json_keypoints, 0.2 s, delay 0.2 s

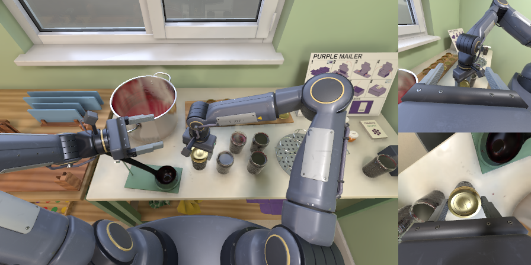R 412 -2 99, 0 0 -100, 39 92 0, 73. L 371 130 305, 36 -92 -15, -93 -36 0, 96. Base. Head 0 54. Camera 44 0 756, 58 0 -81, 0 -100 0
{"right": {"points": [411.8, -1.5, 218.7, 394.0, -44.6, 98.7, 430.0, 41.4, 98.8]}, "left": {"points": [328.3, 240.7, 322.7, 317.3, 109.1, 305.1, 425.3, 151.2, 304.5]}, "base": [0.0, 0.0, 0.000], "head": [-0.001, 0.951]}

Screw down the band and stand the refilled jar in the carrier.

{"right": {"points": [411.8, -1.3, 210.9, 373.2, -17.5, 90.9, 450.4, 14.6, 90.8]}, "left": {"points": [328.6, 240.7, 323.1, 317.7, 109.0, 305.5, 425.7, 151.1, 305.0]}, "base": [0.0, 0.1, 0.000], "head": [0.002, 0.950]}
